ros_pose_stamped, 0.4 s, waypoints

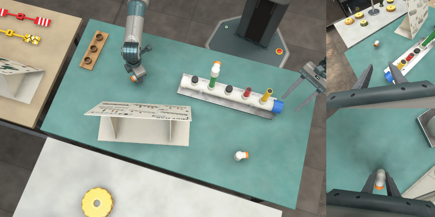R 753 -345 22, 0 0 -100, 49 87 0, 33. L 604 315 211, 58 -20 -79, -33 -94 0, 59. Base. Camera 1235 141 1476, -26 -20 -94, -51 86 -4
right_pose: {position: {x: 0.7527, y: -0.3454, z: 0.0223}, orientation: {x: -0.255, y: -0.967, z: 0.001, w: 0.002}}
right_gripper: {position: 0.0326}
left_pose: {position: {x: 0.6035, y: 0.3151, z: 0.2111}, orientation: {x: 0.931, y: -0.159, z: 0.323, w: 0.054}}
left_gripper: {position: 0.0591}
base: {forward: 0.0000, left: 0.0000, turn_left: 0.000}

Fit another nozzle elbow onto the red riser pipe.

right_pose: {position: {x: 0.7857, y: -0.3028, z: 0.0823}, orientation: {x: -0.311, y: -0.950, z: 0.001, w: 0.001}}
right_gripper: {position: 0.0226}
left_pose: {position: {x: 0.6039, y: 0.3154, z: 0.2114}, orientation: {x: 0.931, y: -0.160, z: 0.323, w: 0.054}}
base: {forward: -0.0001, left: -0.0003, turn_left: 0.000}
